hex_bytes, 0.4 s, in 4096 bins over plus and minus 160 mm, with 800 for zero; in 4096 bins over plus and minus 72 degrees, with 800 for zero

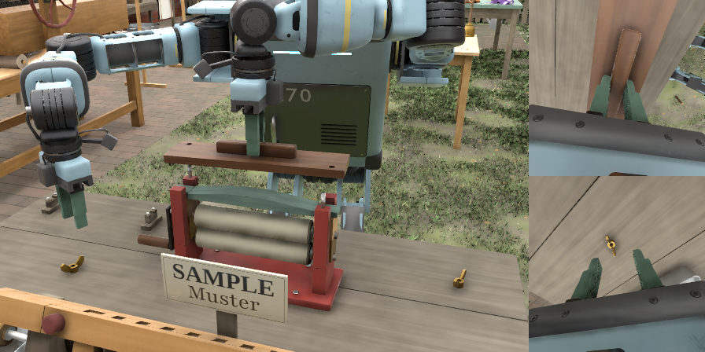R -362 458 888, 0 100 0, 69 -1 -73, 46. L -19 312 858, 0 100 0, 26 0 97, 20. Base. Camera 581, -1 39 92, 100 1 0

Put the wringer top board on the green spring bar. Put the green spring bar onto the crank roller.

77A74DB467F77FC7319428688128D87FD7F9862FFF800800800
